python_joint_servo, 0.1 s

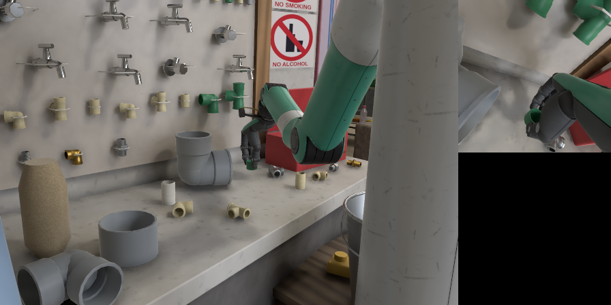R joints -14 32 73 5 -68 -8, 791 213 57, 0 0 -100, 93 36 0, 29, tips 21 31 153, 30 81 155, 6 79 154. Camera -595 178 428, 97 8 -24, 8 -100 1
arm.servo_j([-0.240, 0.559, 1.274, 0.086, -1.188, -0.139])
arm.gripper.move(0.029)
arm.move_thumb(0.021, 0.031, 0.153)
arm.move_index(0.030, 0.081, 0.155)
arm.move_middle(0.006, 0.079, 0.154)

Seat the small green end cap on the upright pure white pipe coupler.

arm.servo_j([-0.235, 0.578, 1.380, 0.114, -1.325, -0.173])
arm.gripper.move(0.014)
arm.move_thumb(0.023, 0.043, 0.151)
arm.move_index(0.030, 0.073, 0.153)
arm.move_middle(0.006, 0.076, 0.153)
